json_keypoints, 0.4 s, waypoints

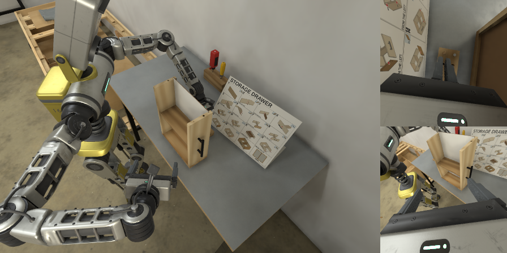R 330 -344 412, 4 87 -48, 100 -7 -4, 110. L 539 77 64, 31 -47 -83, -84 -55 0, 6. Base. Camera 432 -636 1001, 1 60 -80, 100 -1 0
{"right": {"points": [325.4, -449.3, 469.7, 265.6, -340.1, 413.8, 395.1, -348.7, 409.2]}, "left": {"points": [501.8, 133.8, 163.3, 527.7, 70.3, 64.0, 549.6, 84.6, 64.0]}, "base": [0.0, 0.0, 0.000]}

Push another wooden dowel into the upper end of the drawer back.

{"right": {"points": [325.3, -449.3, 469.7, 265.5, -340.1, 413.8, 395.0, -348.7, 409.3]}, "left": {"points": [500.3, 142.5, 323.2, 525.4, 78.4, 224.4, 542.5, 88.8, 224.1]}, "base": [-0.1, -0.1, 0.000]}
